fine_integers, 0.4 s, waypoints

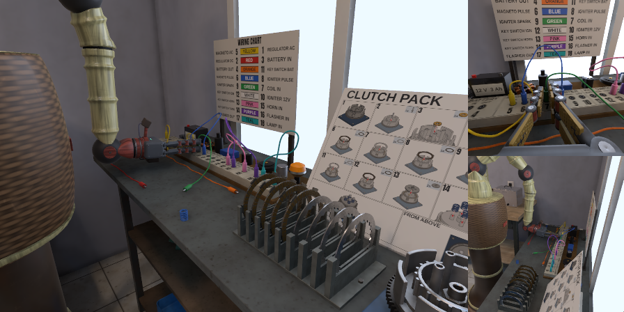R 592 122 63, 99 -13 -11, -13 -99 0, 11. Camera 104 -704 330, 59 74 -31, 77 -63 -3
59151,12210,6276,22756,-1426,20314,1103

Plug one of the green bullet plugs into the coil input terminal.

59071,12204,6291,22797,-1438,20295,2603
